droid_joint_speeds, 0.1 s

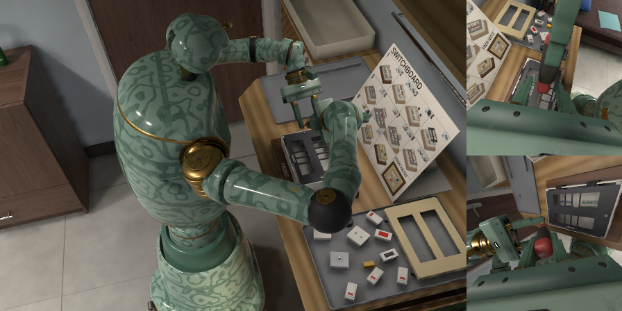R joints 115 49 -100 120 139 -56 67, 417 -56 254, -8 70 -71, 7 -71 -70, 28. L joints 69 29 -54 124 105 -94 -154, 412 -11 217, 7 -66 -74, -100 -10 -1, 44. Torso joints 268. Base. Camera 85 -1005 1242, 6 67 -74, 97 -21 -11

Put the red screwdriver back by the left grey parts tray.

[0.00, 0.00, 0.00, 0.00, 0.00, 0.00, 0.00, 0.83, -0.01, 0.00, -0.02, 0.02, -0.02, 0.00, 0.02, 1.00, 0.000, 0.000, 0.000, 0.00]
